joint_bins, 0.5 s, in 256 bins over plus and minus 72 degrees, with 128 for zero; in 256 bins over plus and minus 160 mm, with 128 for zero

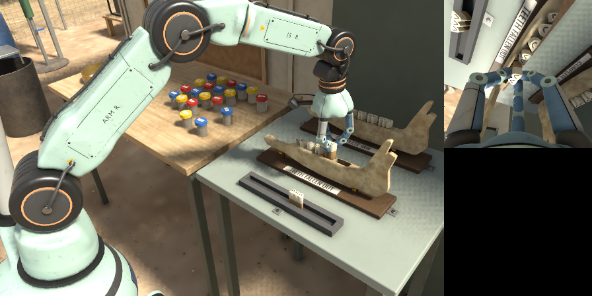R joints 16 36 67 1 64 -25, 579 -179 127, 4 -4 -100, 99 14 4, 13, tips 0 -21 147, 8 7 147, -10 6 147. Torso joints 201. Base. Camera -70 -625 647, 47 68 -56, 78 -62 -10

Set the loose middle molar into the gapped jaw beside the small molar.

128 129 130 128 125 128 0 128 128 128 128 128 128 128 128 128 128 128 128 128
